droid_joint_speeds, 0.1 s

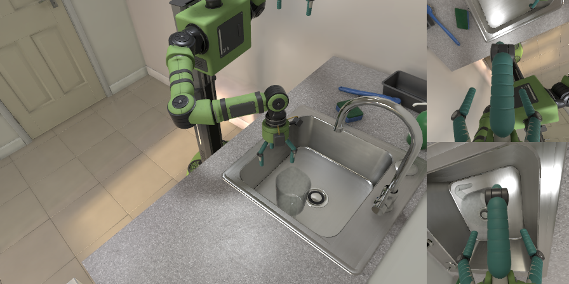R joints 75 49 -74 97 -110 97 -60, 522 -276 964, 12 -14 -98, -96 -26 -8, 102. L joints 149 -2 -118 53 153 -108 49, 413 -8 1347, 0 0 -100, 0 -100 0, 102. Torso joints 757. Camera 866 -848 1757, -52 46 -72, 74 66 -11

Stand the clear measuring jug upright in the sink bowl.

[0.18, 0.06, 0.10, 0.14, 0.14, 0.25, 0.05, 0.00, 0.00, 0.00, 0.00, 0.00, 0.00, 0.00, 0.00, 0.00, 0.000]
